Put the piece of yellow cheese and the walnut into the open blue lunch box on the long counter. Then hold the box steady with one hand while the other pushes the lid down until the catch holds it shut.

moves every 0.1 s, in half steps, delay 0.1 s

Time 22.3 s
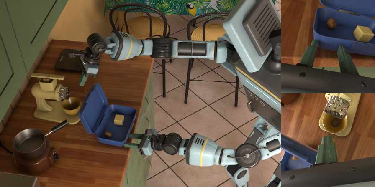C545 R420828595459590483463501593000e511804629 L469865549411528536537500593042e591843506

R500560500
R500534500
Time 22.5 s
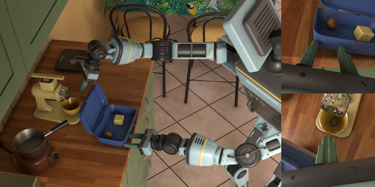C545 R420836596459590483463501593000e511809631 L469865549411528536537500593042e591843506

R502516500
hold
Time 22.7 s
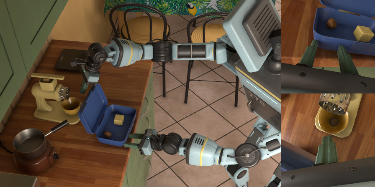C545 R420839596459590483463500593000e512811632 L469865549411528536537500593042e591843506

hold
L500500500
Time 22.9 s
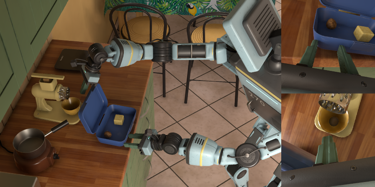C545 R420839596459589483463500593000e512812633 L469865549411528536537500593042e591843506

R502498498
R511492495 L498500500
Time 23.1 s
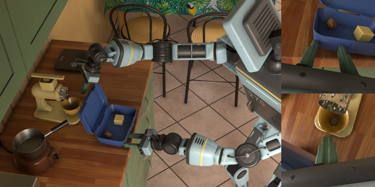C545 R420839596459590483463500593000e512812633 L469865549411528536537500593042e591843506

R523484493 L496500498
R539476490
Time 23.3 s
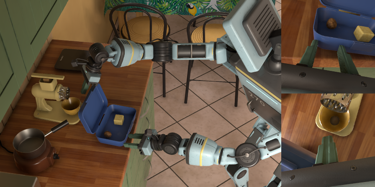C545 R422838595459589483463500593000e512812634 L469865549411528536537500593042e591842506

R553474486 L498500500
R558476481500502500500
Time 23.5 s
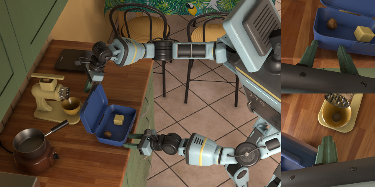C545 R427835594458589483463500593000e512813637 L468865549411528536537500593042e591842506

R558480478500506500540
R557488472500510498540
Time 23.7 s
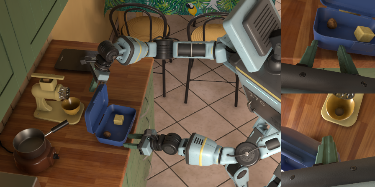C545 R433832592458589484465500594000e513814641 L468865549411528536537500593042e590841506

R561496467500514498540
R568504460500518498540 L498500500
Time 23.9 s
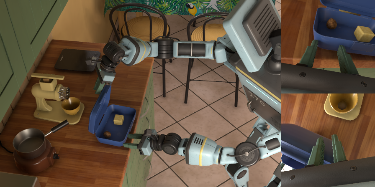C545 R440831588457589486469500595024e514815643 L468865549411528536537500593042e590841506

R576514457502520498528e504526496
R576530455502522498500
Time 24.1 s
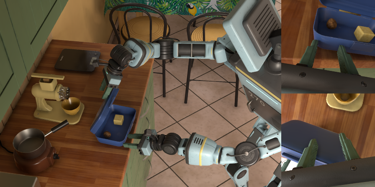C545 R447832584456589489476500597053e515817644 L468865549411528536537500593042e590841506

R572546456500522498500
R564560461500522500500
